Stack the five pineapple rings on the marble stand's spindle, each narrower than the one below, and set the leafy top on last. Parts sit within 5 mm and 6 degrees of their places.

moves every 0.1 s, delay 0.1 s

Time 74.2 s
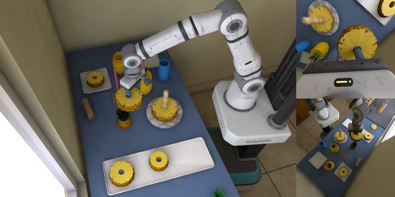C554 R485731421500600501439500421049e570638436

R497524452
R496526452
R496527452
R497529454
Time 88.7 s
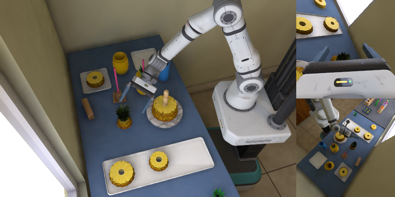C554 R481742411450555434419443514110e570638447

R488526451500508483500
R491528452500508484500
R494529453500508484500
R496530454500508484500
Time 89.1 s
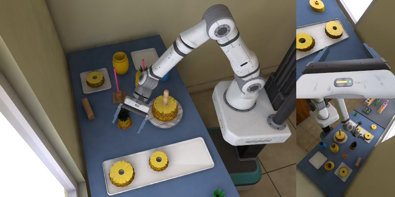C554 R476753391458567439409464523110e561644436

R497532455500508484500
R499533456499508484500
R500533458499507484500
R501528467499506487500
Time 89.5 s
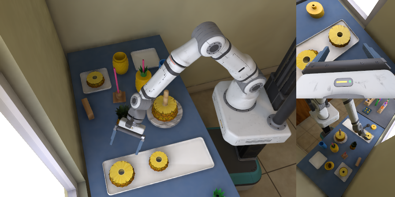C554 R474766372468576443407486534110e552653424

R501521477500505491500
R501510489500503495500
R501503496
hold
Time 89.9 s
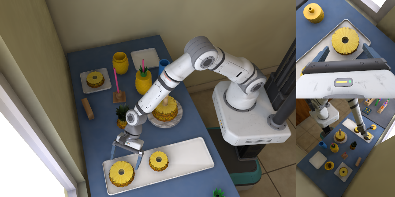C554 R475775361476580445408500540110e547660416

hold
R500508500
R499517498
R497519493
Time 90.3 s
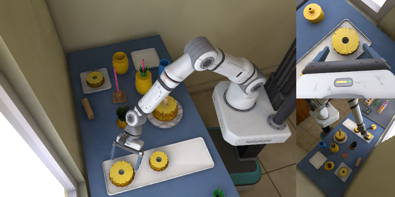C554 R475776361476580445408500540110e547661416

R495514488
R494507485
R494502485
R495500487
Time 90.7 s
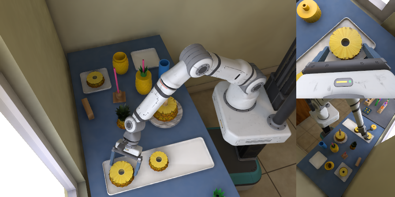C554 R473783356476580445408500540110e543666413

R496499490
R497499494
hold
hold
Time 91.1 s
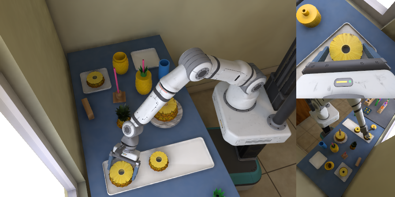C554 R471783352476580445408500540110e543668411

R500500500500500500490
hold
hold
hold
R501498501
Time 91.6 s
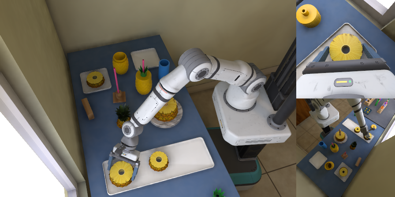C554 R471783352476580445408500540106e543668410

R503489503
R505478508
R512469519499500501493
R519466529500500500504
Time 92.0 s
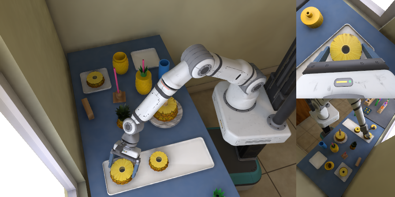C554 R472777354476580445408500540104e545665412

R523464535500501500500
R524465538500502500500
R524467539500502500500
R524468539500502500500
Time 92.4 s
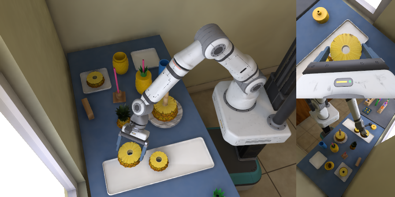C554 R482763369474579445409500542103e556651421

R525469540
R525469541500502499500
R525470541
R525471541500502500500
